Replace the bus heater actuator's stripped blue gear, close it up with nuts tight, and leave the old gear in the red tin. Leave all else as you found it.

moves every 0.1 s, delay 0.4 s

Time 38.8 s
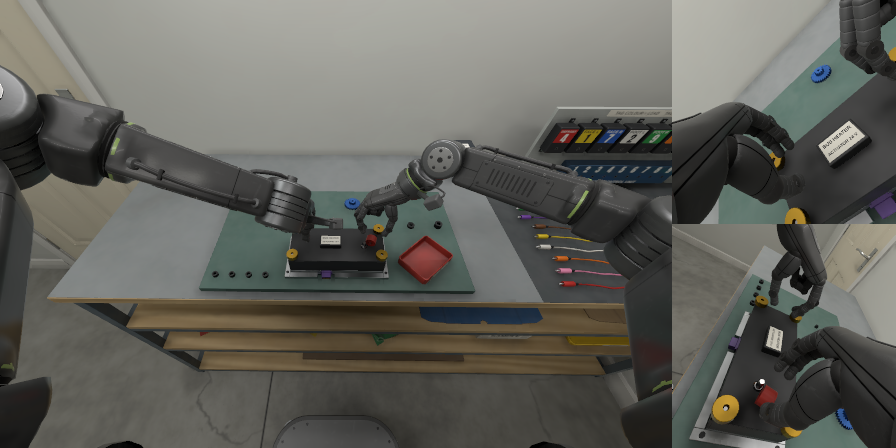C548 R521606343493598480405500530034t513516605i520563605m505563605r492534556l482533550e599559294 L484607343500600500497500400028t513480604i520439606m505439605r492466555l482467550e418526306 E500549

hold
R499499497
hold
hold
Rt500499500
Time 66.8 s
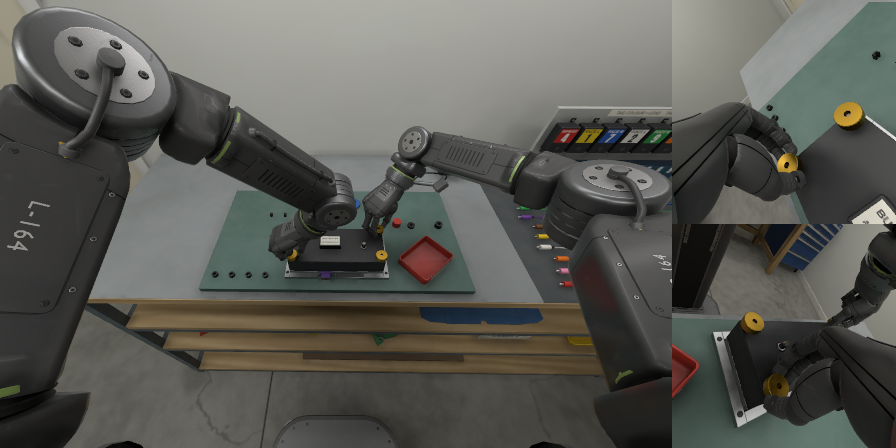C548 R525615351500600501419500441019t513524604i520556605m505555605r491536547l482535543e580554306 L475615335500600501600500493018t514476604i520448605m505445606r491464547l482465543e448521309 E500549

Rt498510497i500496499m500496499 Lt498492498i499505499m500508497
R499499498500501500500t499503500i500499500m500499500 L500499496499502500500t499497499i500501500m500503499
R499499498500505500500t500499500i500501500m500501500 L501499495499506501500t500501500i500499500m500499500e506496498
R499499498500519500500i500502500m500501500 L501499495499520501500t500501500i500499500m500499500e506491496
R500499498500534500500t500499500i500502500m500502500 L501499496500535501500t499502500i500499500m500498500e502486494
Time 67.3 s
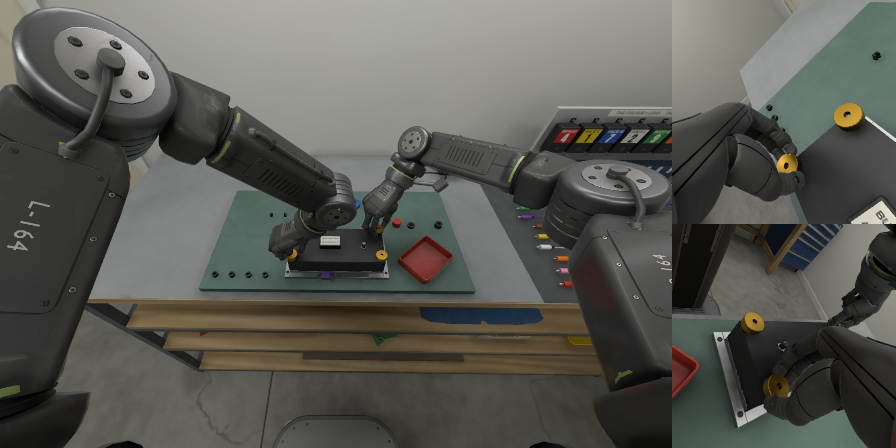C548 R525615351500600501419500441019t513524604i520556605m505555605r491536547l482535543e580554306 L475615335500600501600500494017t513476604i520448605m505445606r491464547l482465543e448521309 E500549

R500499498500547500500t500499500i500503500m500503500 L500499497499549501500t499502500i500498500m500498500e491486494
R500499498500554500500t501496500i500504500m500504500 L499499498499557500500t500505500i499494499m500494499r500501501l500500501e472494497
R499499499501558500500 L499500499499561500500t500504500i499493499m500496499r500502503l500501503e454503499
R499499499501558501500m500502500r500499502l500500501 L499500499500561499500r500501505l500501502e448507498
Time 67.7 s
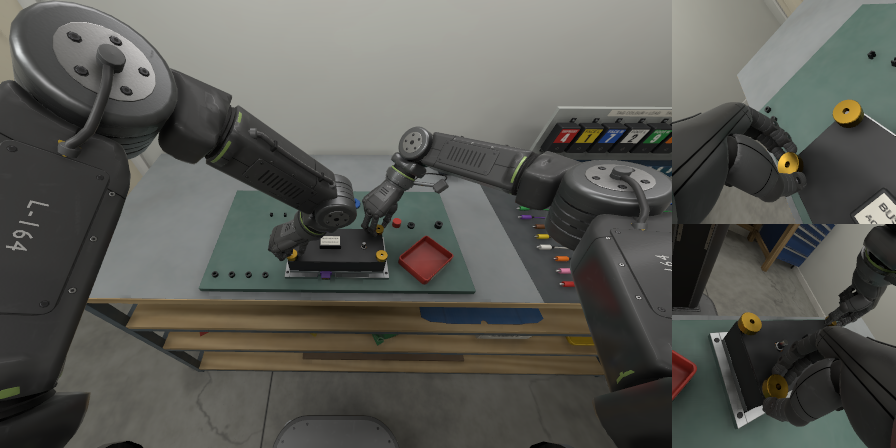C548 R525615351500600500415500447022t513522604i520557605m505556605r491536547l482535543e582554305 L475615334500600500599500486021t514478605i520446606m505443606r491464547l482465543e449520308 E500549

R498499498501552502500t500499500m500502500r500498505l500498504 L499500499500554499500t499501500i500498500r500501503l501502504e447512497
R498498498501544502500r500500504l500499503 L500500498500546499500r500500502l500500503e446517496
R498498498500538502500r500500502l501499505 L500499498500540500500r500500502e445524494
R499498497500536501500r500500502e482462503 L499499499501538500500l500500501e444528491
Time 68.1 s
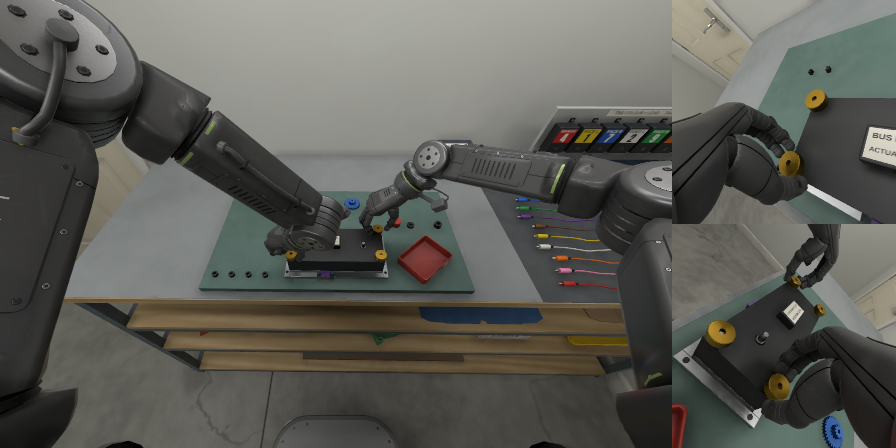C548 R525615352502600500400502502029t513519604i520561605m505560605r491536547l482535543e593549300 L475615334499600499573500432030t513482605i520440605m505438605r491465548l481465544e442517307 E500549

R499499497499536501500t500499500l501499503e495490501 L498500500501538499500r500500502l501500501e445530487
R498498498500536501500e508518499 L499500499500538499500e447531484
R499499500501541501500r500500502l500500501 L500500499500542499500r500500502l501500501e447533479
R501498501502549501500l500500501 L500500500500549500500e451534476
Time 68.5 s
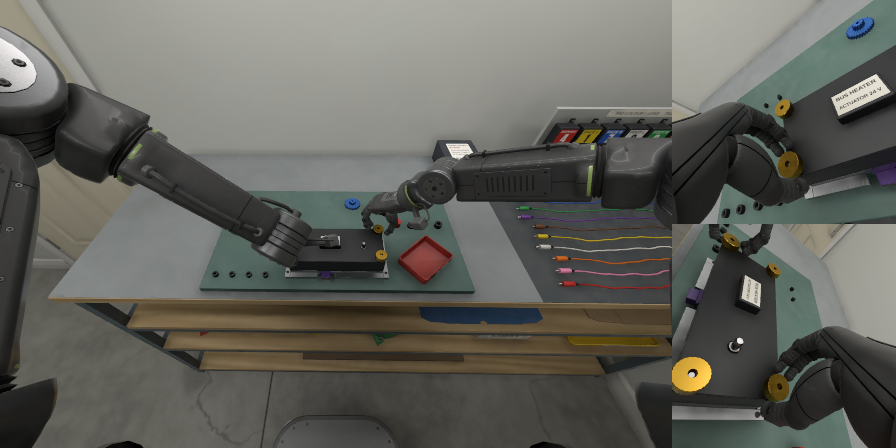C548 R525616352501600501416501555031t513518604i520562605m505562605r491535551l482534546e594535298 L476615334499600499523499403032t513483605i520438605m505438605r491466552l481466548e424521307 E500549

R501498501502554500500r500500502 L498500500500555500500e457530475
R499497501502556500500 L497500500500558499500r500500501l500501501e468520479
R499498501502554500500 L498499500500557498500e488502490
R499499500501550500500e463499519 L499498501500552498500e495500496
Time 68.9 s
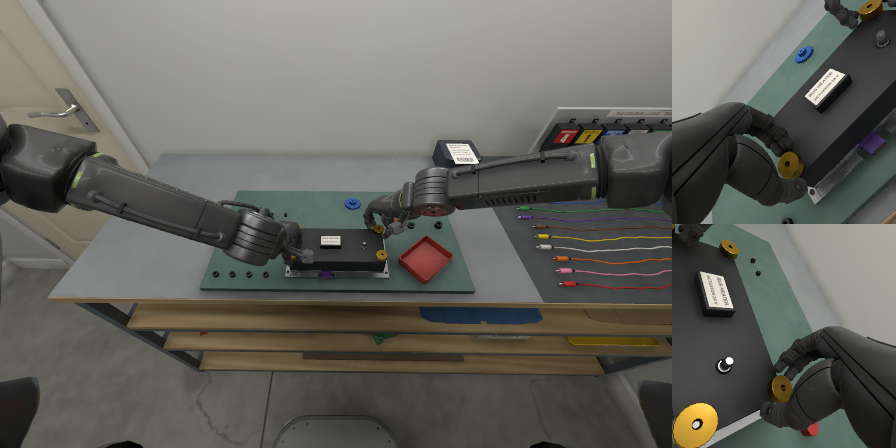C548 R525616351501600499446502584032t513517604i520562605m505562605r491534553l482533549e594535297 L476615334499600499478499402032t513483605i520438605m505438605r491466554l482466549e407531302 E500549

R500500499501546500500e458488518 L501497503501546498500e497515499
R501500498500545500500e451478516 L502498502501546498500
R500499498500550499500e443474514 L501499500500551498500
R500499499500555499500e436474511 L501499499499558498500
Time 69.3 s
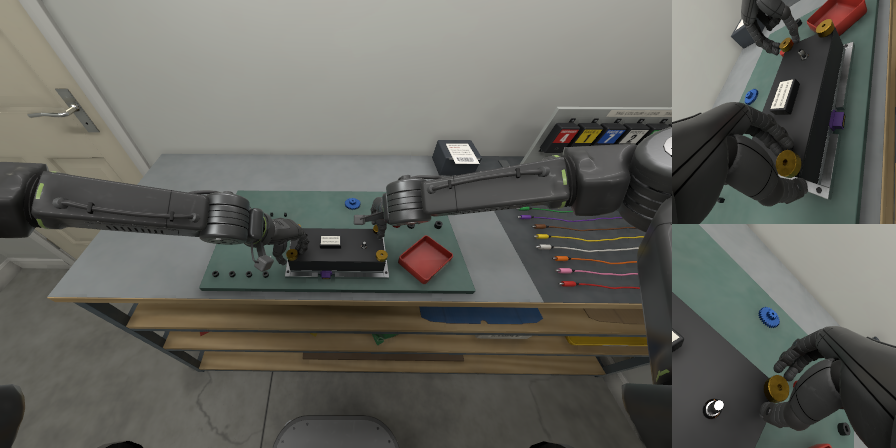C548 R525615352500600500513500599032t513517604i520562605m505562605r491534555l482533550e586540303 L475616334497600499418497443032t513483605i520438605m505438605r491466555l482467550e396537295 E500549

R500499499500559499500e434477507 L501498498499562498500
R501498500500558499500e437482503 L502498498499561498500
R501497499500552500500e444487500 L503498498500555498500e534510524
R500497499500543500500t500505500i500495500m500496500e455492498 L502498498500544499500t500495500i500504500m500504500
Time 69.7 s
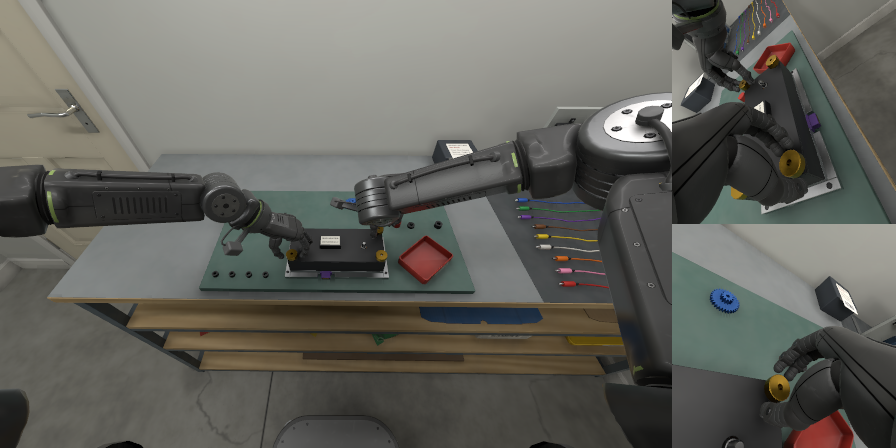C548 R525616352500600500563500578032t513517604i520562605m505562605r491534555l482533550e569533309 L475616335497600500400497494032t513483605i520438605m505438605r491466555l482468550e396547297 E500549

R500498499500528500500i500494500m500495500 L502499498500529500500m500505500
Re482499499 L501499499500515500500t500495500i500504500
R500499499500504500500t499504500i500494500m501495500 L501500499500505500500t500495500i500504500m500505500
R500499499500493500500t499504500i500494500m501495500 L500499499500493500500t500501500i500504500m500505500
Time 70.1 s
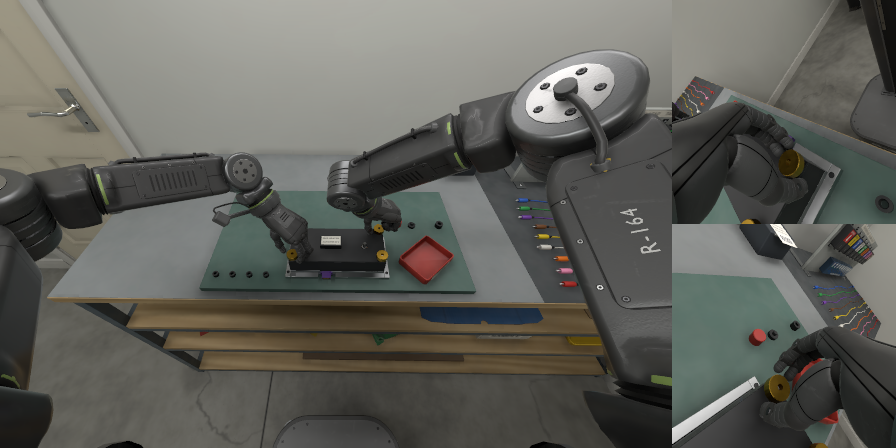C548 R526615351500600500597500525032t513517604i520561605m505562605r491534555l482533550e551527309 L475615334500600500419500558032t513483605i520438605m505438605r491466555l482468550e406551304 E500549

R500499499500478500500t500504500i499499500m501500500 L501499499500477501500t500501500i500504500m500505500
R501500498500462500500t500504499i499497499m500498499e517489497 L500499499500460501500i500499500m500503500e475494484
R500500498500450500500t501509497i499494498m499495498r500500498l500500498e534493498 L500500499501448500500t500493499i500502500m500502499
R500500498500443500500t501515495i499491497m499492497l501500498e551503499 L500500499501440500500t501487497i499504499m500504498r500500498l501500498
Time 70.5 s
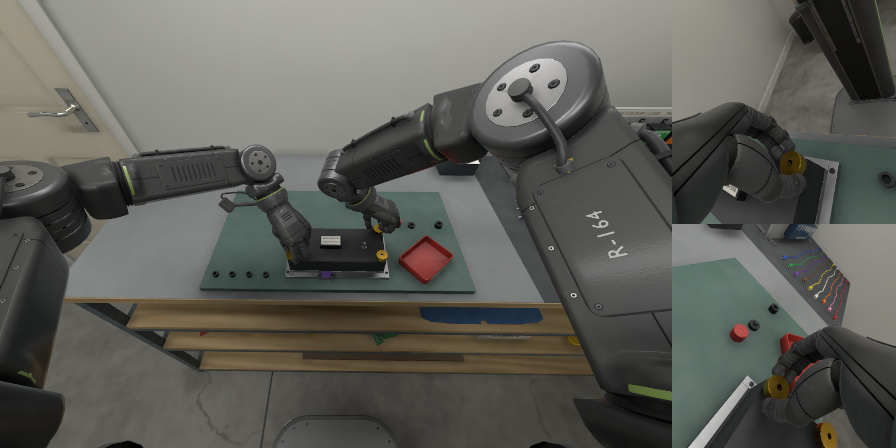C548 R525615352500600500600499508021t513522605i521555606m505556605r491534555l482533550e546526309 L475615334500600500431500572022t513478605i520443605m505444605r491466555l482468550e408552305 E500549

R500499499500440501500r500500498e557506497 L500499499501437500500t501483495i499507498m500508496
R500499498500441501500i498491497m500492497r500500498l501501498e563512494 L501498499501438499500t502486496i499508498r500500497
R500499498500446501500t500514496r500500498l501500498e562520492 L501498498501444498500t502486496m500509496l501500498e495465491
R500499498500452500500r500500498l500500498e561529490 L502498497500451498500i498509498r500500498e495486494
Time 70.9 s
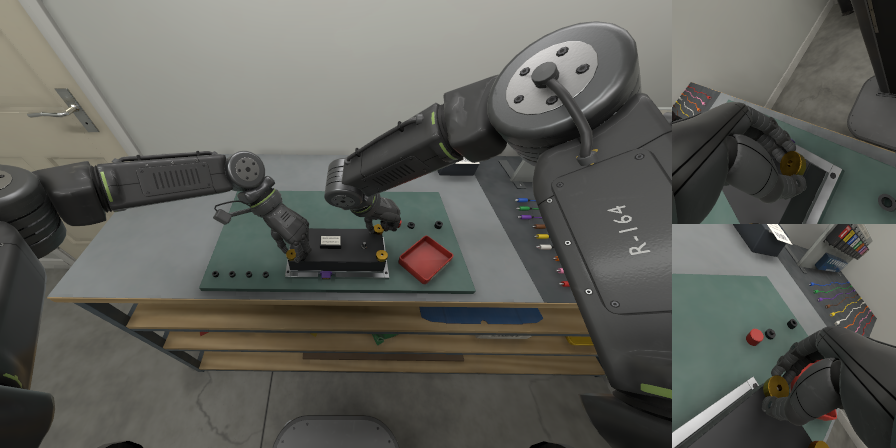C548 R526615352501600500587499549019t514523604i520554606m505556605r491534554l482533549e556523308 L475615334499600500406499534021t512478605i520444605m505445606r491466555l482468550e399548299 E500549

R500499499500453500500e560535487 L502499497500452498500m500508497r500500498l501500498e491512493
R500499499501449500500t499514496r500500498l500500498 L501499498500447499500i498507498r500500498l500500498
R501499498501444501500e547520480 L501498499501440499500
R501499498500441501500e538514481 L501498499502435499500t505485496r500500498l500500498e515523515
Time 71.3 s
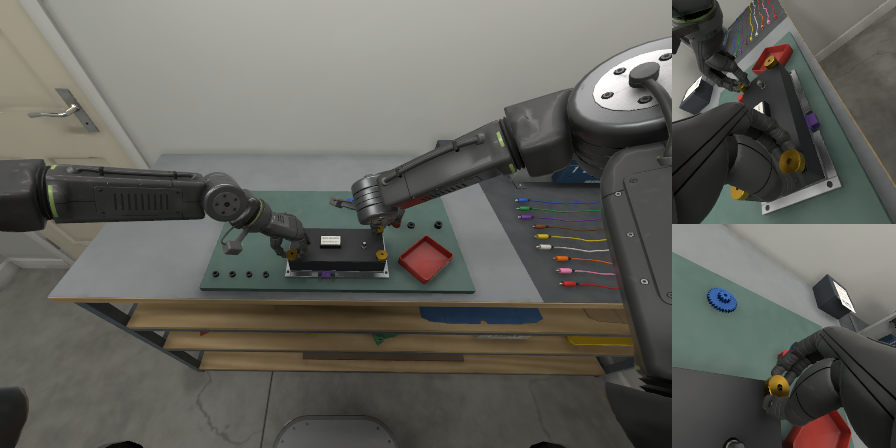C548 R525615352500600500545500589018t514524604i520554605m505555605r492534552l483533547e571526306 L475616335498600501404498473018t513476604i521445605m505446605r492466553l483467548e395539296 E500549

R501499498500442501500t501515496i499493498r500501498l500501498e530514484 L501498500502437500500e527512523
R501499499500446501500e518510490 L501498499502442500500e536497528
R501499499501450501500 L501498499502447501500t505485496r500499498l500499499e544483530
R501499500501453501500 L501498499501450501500e553467529
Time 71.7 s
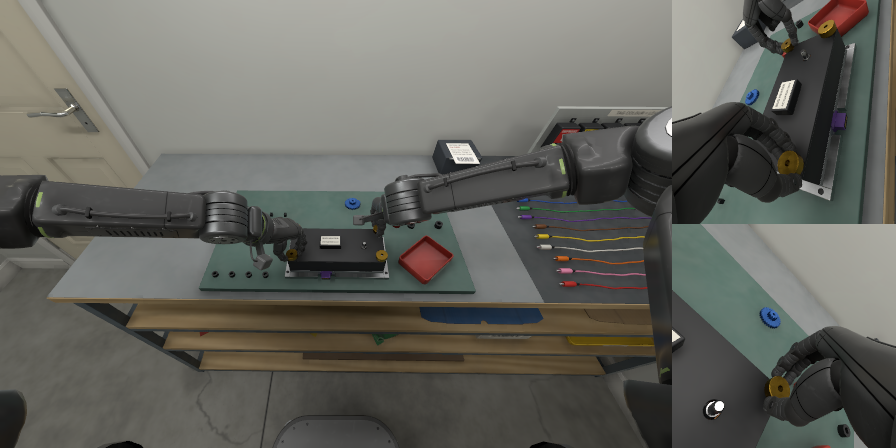C548 R525615351501600499480501598018t512523604i520553605m505555605r492534550l482533545e592536299 L475615334499600498443498418019t510476604i520445605m505445605r492467550l482467546e395546296 E500549

R501499500501454501500i499492498r500501499l500501500 L501498499501450501500e566454527
R501499500501452501500 L501498499500449502500e572448521
R500499499500447501500 L500498500500444502500e576451514
R500499499500443501500 L500498500500440502500e574462508
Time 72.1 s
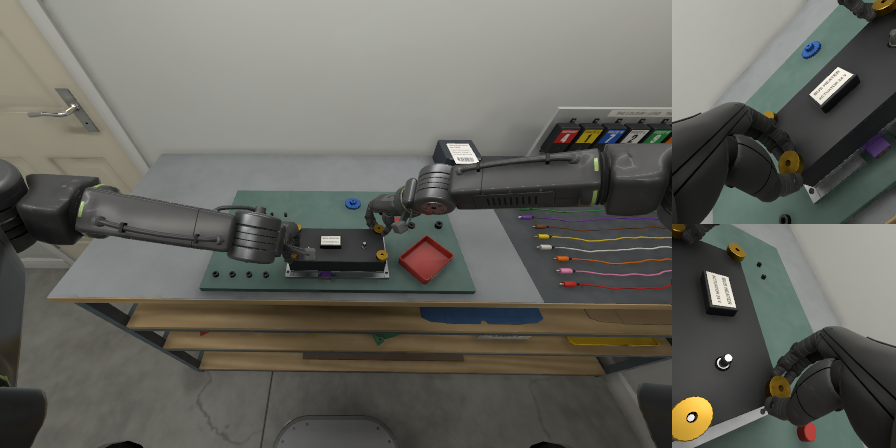C548 R525615351501600499431502572018t512523604i520554605m505555605r492535548l482534543e597538296 L475615334501600499498499400019t511476604i520445605m505445605r492466549l482467544e403545302 E500549

R499499499499440501500 L500498500501436502500e568474504
R499499499499440501500 L500498500501437502500e558483501
R499499498499448501500 L500498499500445501500e544490499
R498499498499459501500e463501518 L500498499500457500500e531495499
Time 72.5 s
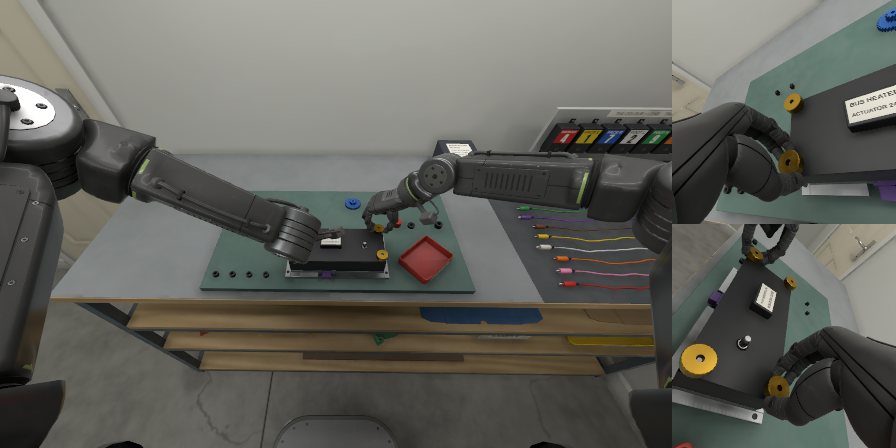C548 R525615352502600500402502517018t513523604i520554605m505555605r492536547l482535543e595550299 L475615334501600499561499421019t512476604i520445605m505446605r492466548l482466544e431526310 E500549

R498499498500475500500 L500498499500474500500
hold
hold
Rt499516495i499493498m500494498
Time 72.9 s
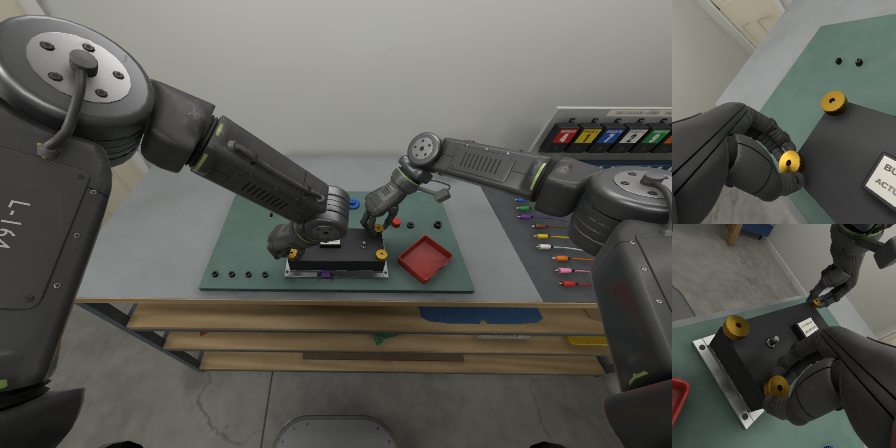C548 R525615352500600500411500455018t513523604i520554606m505555605r492536547l482535543e583555305 L475615334500600500597500477019t512477605i520445605m505446605r492466548l482466544e446522309 E500549

R499499499500499499500
hold
hold
Rt500515496m500494498 Lt505485496r500499500
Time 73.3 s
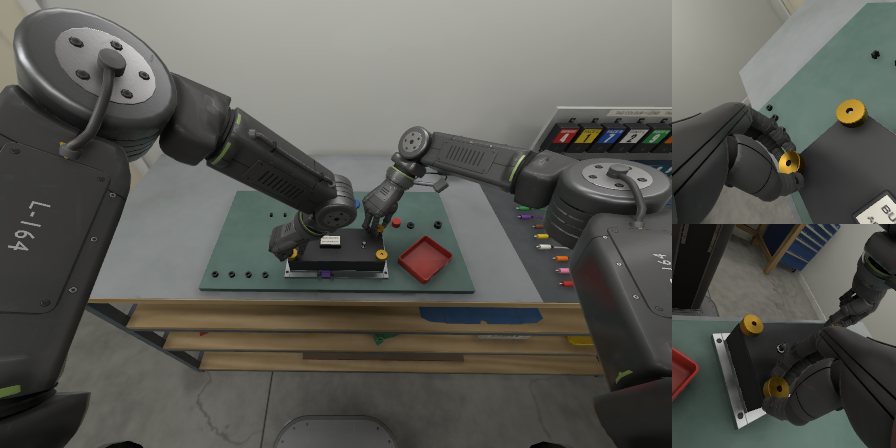C548 R525615352499600500419499441018t513522605i520553605m505554605r492536547l482535543e580554306 L475615334500600501600500492019t512477605i520445605m505446605r492466548l482466544e448521309 E500549

R499499498500502499500t500507498i499497499m500497499 L500498499499501500500t502493498i500504499m500504499e504499499
R499499498500506499500t500499500i500501500m500501500 L500498499499505500500t499500500i500499500m500499500r500501500e506496498
R499500499501519500500 L500498499499519500500t500501500r500501500
R499500499501533500500t500499500i500502500m500502500 L500498499499535500500t500501500i500498500m500498500
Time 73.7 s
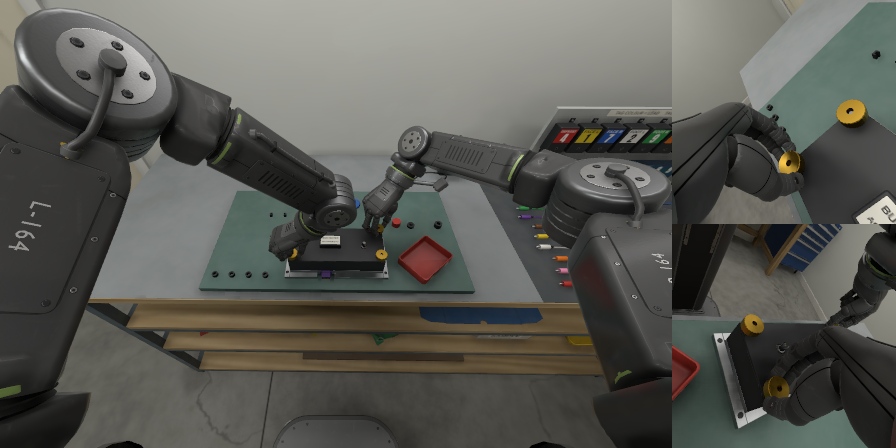C548 R525615352499600500419500441018t513523605i520553606m505554605r492536547l482535543e580554307 L475615334500600501600500493019t512477605i520445605m505446605r492466548l482466544e448521309 E500549

R500500499501546500500t500499500i500502500m500503500e535489483 L499499498499549501500t501502500i500498500m500498500
R500499498500554500500t500497500i500503500m500504500 L499500497499557501500t500503500i500496500m500497500e473494497
R499498498500558501500t500495500i500507500m500505500r500499503l500499503 L500500497499561500500t500504500i500495500m500495500r500500502l500500502e455503499
R498498498501558501500t500497500i500506500 L500499498500560499500r500499504l500501503e448508499
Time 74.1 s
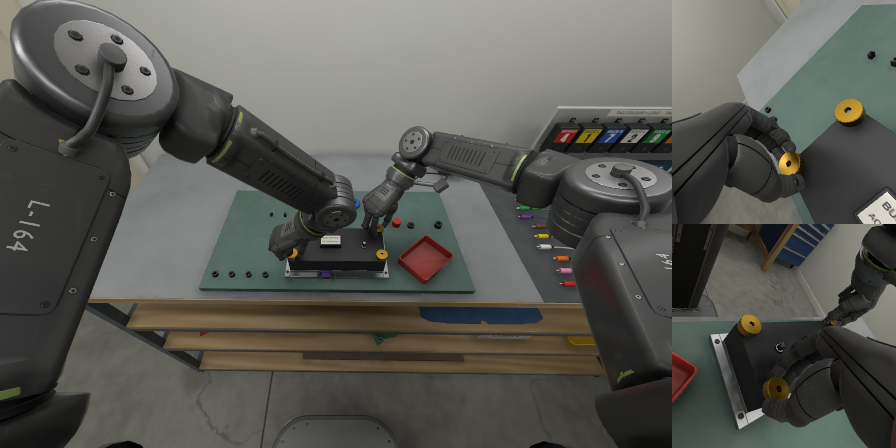C548 R525615352500600500415500447022t513520605i520554606m505555605r492536547l482535543e582553306 L475615335500600501599500486022t511479605i520444605m505444606r492466548l482466544e449520308 E500549

R498498499501550502500i500503500r500497504l501498503 L499499498500552499500t500502500r500500504e448511497
R498498498501542502500r500499505l501499503 L500500498501543499500l500500504e450515496
R498498498500535502500l501499503 L500500498500537499500r500500502e451521495
R500498499500532501500t500501500l500500503e467449505 L500500499501533500500t501500500r500500502e452524493
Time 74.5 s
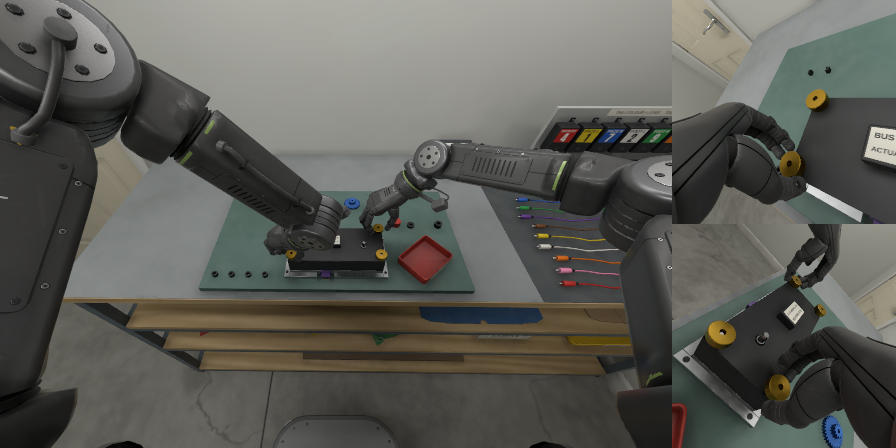C548 R525615352502600500400502502028t513518605i520558606m505559605r492536548l482535544e592548300 L475615334499600499573500431028t512482605i520440605m505441606r492466548l482466544e441517307 E500549

R500498498499529501500r500500502e475466503 L499500499500530500500e455524492
R499499497499527501500 L499499499500528499500r500500502l500500501e458523489
R499499498500526501500e514519499 L499499499500526499500e463521488
R500499500501525500500e519531499 L500499499501526499500e466521487
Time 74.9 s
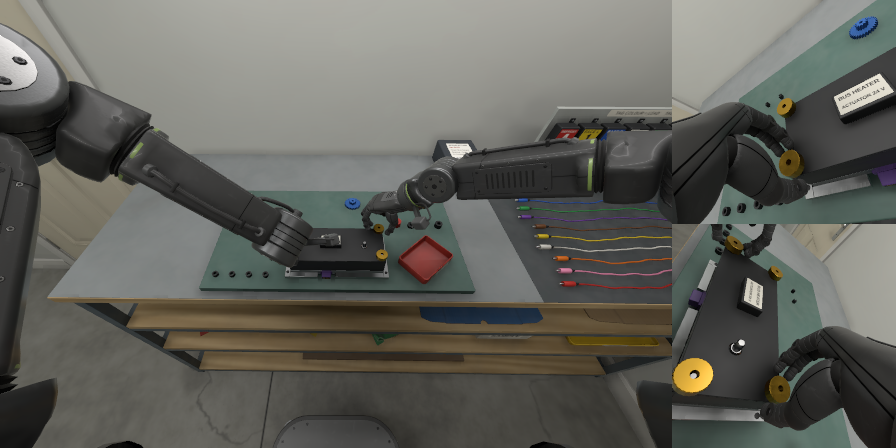C548 R525615352501600501415500553032t513516605i520561606m505562605r492534553l482533548e592533298 L475615334500600499525500403033t512484605i520438605m505438606r492466552l482467548e425521307 E500549

R501499500501530500500e517537500 L501499500500531500500e464524485
R501499500501541500500 L500500499500542500500e459528479
R500498500501551500500 L498500499500552500500e464523478
R499498500502555500500 L498500499500557499500e477509483
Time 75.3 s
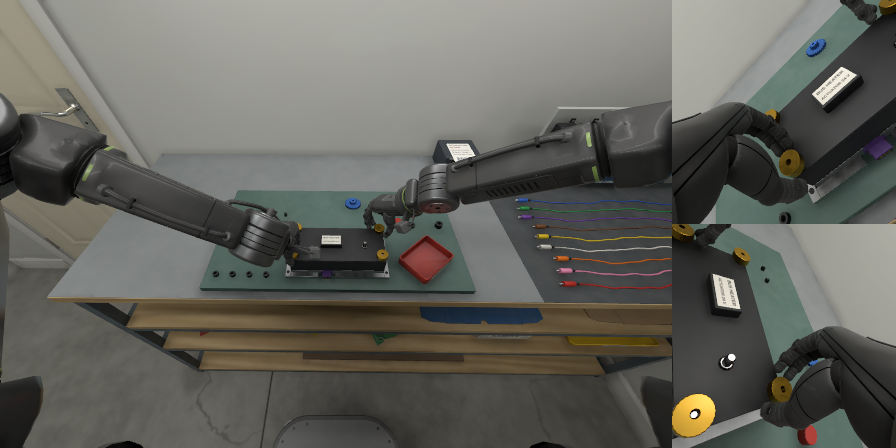C548 R525615351500600499436501577032t513517605i520561606m505562605r492534555l482533550e590527298 L476615334500600499491499400033t513484605i520438605m505438606r492466555l482467550e411528304 E500549

R499498500502554500500 L499499499500556498500
R500499499501548500500e466501518 L500498501500550498500e505485500
R501500499500542500500e462490516 L502497503501543498500e499506501
R501500499500539500500e458481514 L502497503501540498500
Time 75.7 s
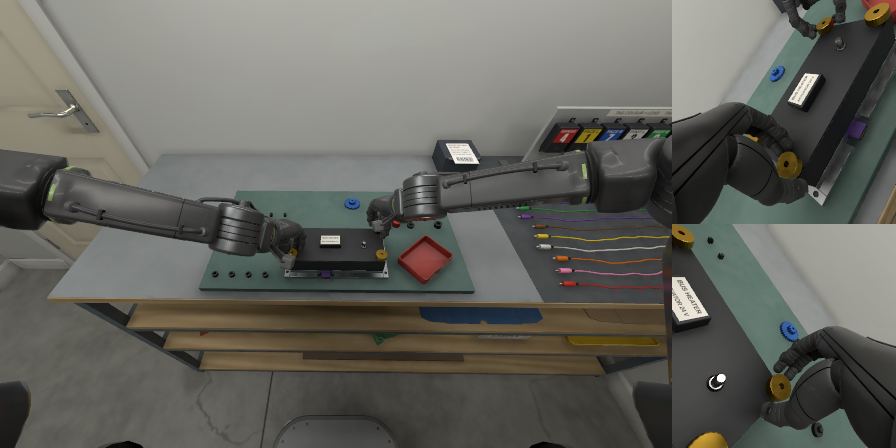C548 R525615352500600499482501598032t513517605i520561606m505562605r492534555l482533550e590538300 L475615334498600499442498419033t513484605i520438605m505438606r492466555l482467550e396537296 E500549

R500500499500543499500e449476513 L501498500501546499500
R499499499500550499500e440475511 L500499498500554499500
R500499499500556499500e434476508 L500499498500560498500
R501498499500559499500e437482504 L501499498499562498500
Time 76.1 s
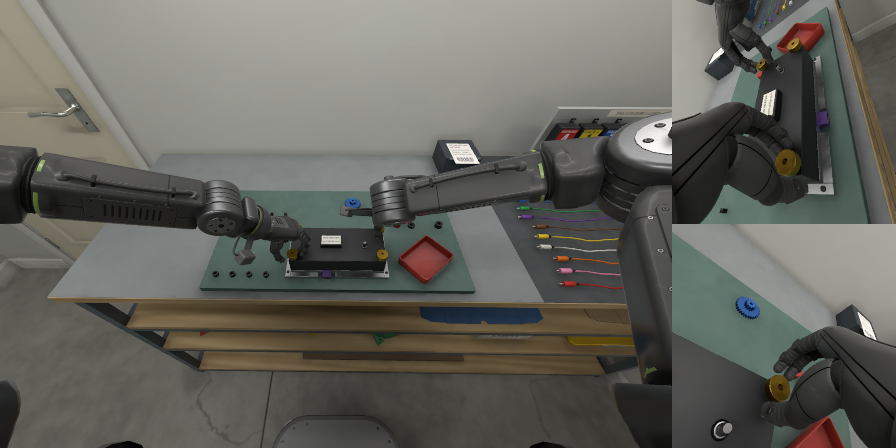C548 R525615352500600500531500595032t513517605i520561606m505562605r492534555l482533550e583538305 L475615334498600499409498458033t513484605i520438605m505438606r492466555l482467550e397534296 E500549

R501498499501555500500e444490502 L502498498499557498500
R500497499501548500500t500503500i500497500m500498500e452493499 L503498498499550499500t500497500i500502500m500503500
R500498499500533500500t500506500i500494500m500495500 L502498498500535499500t500494500i500505500m500506500
R500498499500519500500i500494500e479499499 L501499498500521500500i500505500
